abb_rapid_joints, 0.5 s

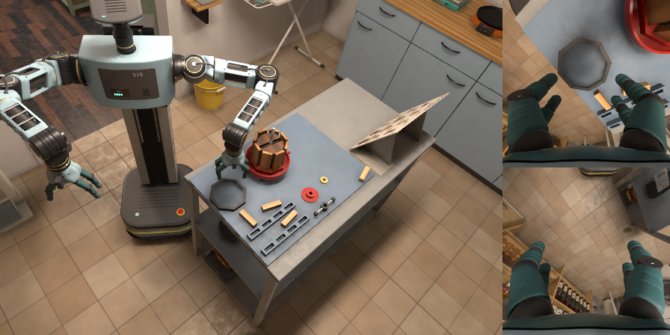R joints 115 23 -102 67 -68 97 133, 554 -133 341, 0 0 -100, 0 100 0, 112, tips 19 -66 131, 19 66 131, -19 66 131, -19 -66 131. L joints 55 85 -58 119 -93 89 124, 389 363 168, -1 -1 -100, -1 100 -1, 80, tips 19 48 131, 19 -48 131, -19 -48 131, -19 48 131. Torso joints 723. Base. Camera 1187 240 1285, -58 14 -80, 12 99 9
T_ROB_R: MoveAbsJ [114.8,23.0,-102.4,66.8,-68.4,96.8,132.6], vmax, fine, tool0;
T_ROB_R: g_MoveTo 111.7;
T_ROB_R: Set_thumb [18.6,-65.8,131.2];
T_ROB_R: Set_index [18.6,65.7,131.2];
T_ROB_R: Set_middle [-18.6,65.7,131.2];
T_ROB_R: Set_ring [-18.6,-65.7,131.2];
T_ROB_L: MoveAbsJ [55.0,84.9,-57.7,119.1,-93.2,89.3,123.8], vmax, fine, tool0;
T_ROB_L: g_MoveTo 80.2;
T_ROB_L: Set_thumb [18.5,48.4,131.0];
T_ROB_L: Set_index [18.6,-48.0,131.4];
T_ROB_L: Set_middle [-18.6,-47.6,130.9];
T_ROB_L: Set_ring [-18.6,47.9,130.9];
Set_torso [723.3];
Set_base [0.0,0.0,0.0];

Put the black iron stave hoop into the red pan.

T_ROB_R: MoveAbsJ [114.8,23.0,-102.4,66.7,-68.4,96.8,132.6], vmax, fine, tool0;
T_ROB_L: MoveAbsJ [45.6,78.0,-64.6,113.2,-105.4,76.8,115.1], vmax, fine, tool0;
T_ROB_L: g_MoveTo 80.4;
T_ROB_L: Set_thumb [18.5,48.3,130.4];
T_ROB_L: Set_index [18.6,-47.9,131.0];
T_ROB_L: Set_middle [-18.6,-48.0,130.9];
T_ROB_L: Set_ring [-18.6,47.6,130.8];
Set_base [0.1,0.2,0.0];
